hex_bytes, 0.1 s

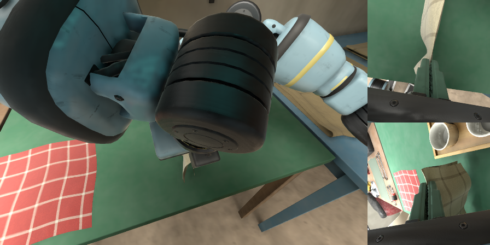R -37 267 361, -72 69 0, 68 71 20, 2. L 10 265 175, -6 92 40, 96 -5 27, 2. Base. Head -5 49. Camera 1193, 0 76 65, 100 0 0

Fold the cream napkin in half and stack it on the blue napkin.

800800800800800800F94800800800800800800F8F824764800800800
